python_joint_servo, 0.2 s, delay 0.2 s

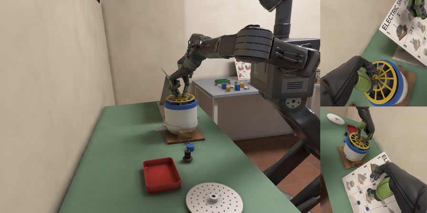R joints 105 65 -88 121 94 -63 15, 430 -184 231, 1 0 -100, 73 69 1, 32, tips 15 23 124, 24 70 126, 6 71 125, -10 41 66, -21 39 59. L joints 110 38 -102 113 74 -61 56, 486 68 199, 1 0 -100, -90 43 -1, 13, tips 15 -30 124, 24 -56 125, 7 -60 125, -10 -43 56, -22 -42 51. Torso joints 393. Base. Camera 519 1033 457, 6 -95 -31, -100 -4 -7
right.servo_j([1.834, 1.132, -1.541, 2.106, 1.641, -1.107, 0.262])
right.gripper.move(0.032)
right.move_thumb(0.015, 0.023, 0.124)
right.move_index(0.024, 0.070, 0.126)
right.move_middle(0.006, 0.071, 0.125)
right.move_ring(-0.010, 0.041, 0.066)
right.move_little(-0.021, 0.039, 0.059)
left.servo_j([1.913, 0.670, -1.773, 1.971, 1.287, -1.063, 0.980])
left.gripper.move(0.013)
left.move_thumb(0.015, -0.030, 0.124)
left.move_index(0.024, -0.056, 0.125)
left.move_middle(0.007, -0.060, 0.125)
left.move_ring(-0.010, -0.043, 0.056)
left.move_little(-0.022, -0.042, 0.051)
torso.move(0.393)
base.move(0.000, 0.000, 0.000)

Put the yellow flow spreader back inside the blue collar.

right.move_thumb(0.014, 0.023, 0.124)
right.move_little(-0.022, 0.040, 0.059)
left.servo_j([1.900, 0.671, -1.778, 1.976, 1.267, -1.056, 0.989])
left.gripper.move(0.000)
left.move_thumb(0.017, -0.044, 0.120)
left.move_index(0.023, -0.050, 0.123)
left.move_middle(0.006, -0.052, 0.121)
left.move_little(-0.021, -0.042, 0.052)
